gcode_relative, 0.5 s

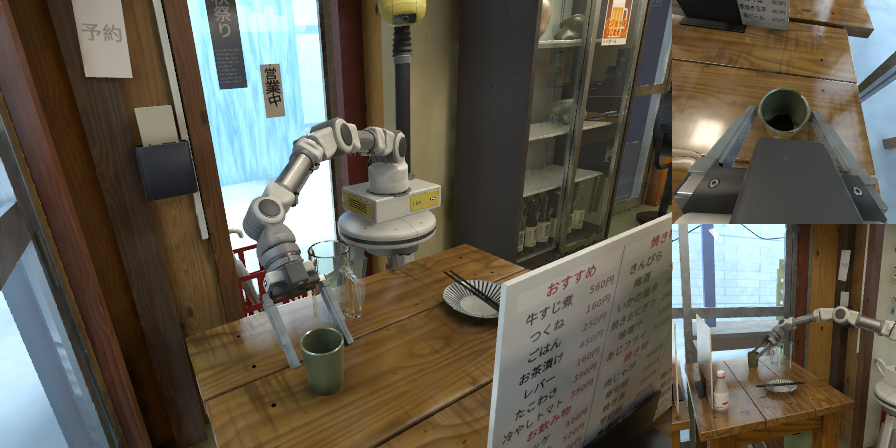R 604 -545 63, 75 3 -66, 4 -100 0, 80. Camera 1053 -731 443, -84 42 -35, 47 88 -7

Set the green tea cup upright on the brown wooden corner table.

G91 G1 X7.0 Y0.5 Z-16.6
